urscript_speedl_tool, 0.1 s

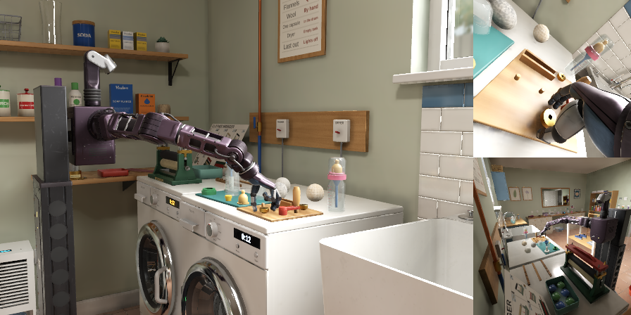R 86 282 1345, 0 100 0, 96 0 26, 45, tips 13 10 105, 19 68 105, 5 68 105, -8 34 56, -18 33 50. Base. Camera 1157, 0 9 100, 100 0 0

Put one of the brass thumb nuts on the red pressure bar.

speedl(in_tool([0.000, 0.000, 0.000, 0.00, 0.00, 0.00]), a=5)
rq_move(111)
set_thumb([0.000, 0.000, 0.000])
set_index([0.000, 0.000, 0.000])
set_middle([0.000, 0.000, 0.000])
set_ring([0.000, 0.000, 0.000])
set_little([0.000, 0.000, 0.000])
set_base([0.000, 0.000, 0.00])
